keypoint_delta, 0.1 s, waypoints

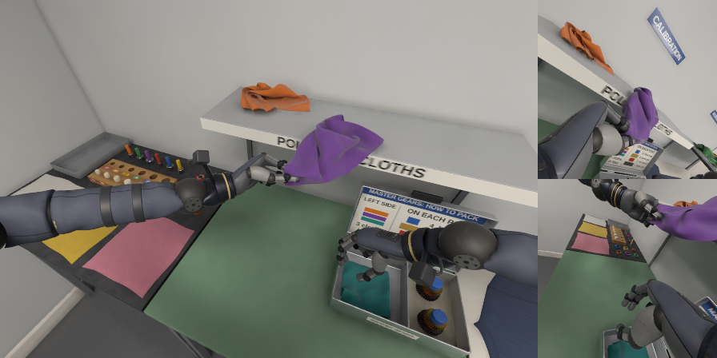R 187 502 249, -24 96 -12, -61 -5 79, 30, tips 15 25 123, 24 70 125, 6 71 124, -10 40 66, -21 39 59. L 55 348 385, 97 12 -20, -21 10 -97, 0, tips 14 -41 125, 23 -48 125, 7 -52 126, -10 -43 56, -22 -42 51. Head 0 43. Camera 721, 0 68 73, 100 0 0

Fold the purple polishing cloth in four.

R518521516458480467459481480t500497501i500502500m500502501r500501499l500500500 L489437475473587513475585513t504469485i496514494m498517490r500500500l500500500 E499499
